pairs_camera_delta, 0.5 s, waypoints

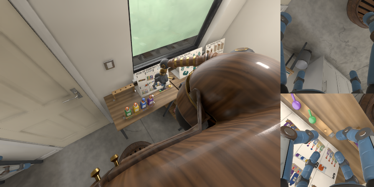R 198 -75 984, -1 58 82, -86 41 -30, 63, tips 0 -41 178, 40 1 179, 0 41 179, -41 0 179. L -613 383 390, 0 57 82, 82 -47 32, 195, tips 0 110 179, 110 0 179, 0 -110 179, -110 0 179. Base. Head -35 55. Camera 1732, 0 -57 -82

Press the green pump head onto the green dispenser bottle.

R: position x=+45 y=+10 z=+95 rotation rx=+0.5 ry=-8.0 rz=-11.7 grip=+1 thumb thumb_x=+0 thumb_y=+0 thumb_z=+0 index index_x=+0 index_y=+0 index_z=+0 middle middle_x=+0 middle_y=+0 middle_z=+0 ring ring_x=+0 ring_y=+0 ring_z=+0 | L: position x=+0 y=-1 z=+0 | base forward=+0 left=+0 turn_left=+0.0
